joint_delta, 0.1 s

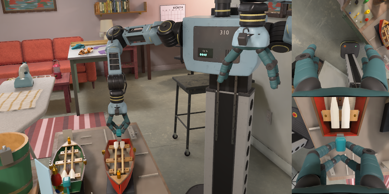R joints 46 88 -81 122 -113 61 -87, 325 -364 122, 2 0 -100, 60 -80 1, 17, tips 19 -16 130, 19 17 131, -19 6 127, -19 -4 127. L joints 126 41 -111 84 -64 97 -51, 509 226 470, 0 0 -100, 0 -100 0, 112, tips 19 66 131, 19 -66 131, -19 -66 131, -19 66 131. Torso joints 698. Base. Camera 1258 401 678, -79 -52 -32, -54 84 -4

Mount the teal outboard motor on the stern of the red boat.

R491489493487487488505486t500519492i500467482m500481489r500519488 B500500500
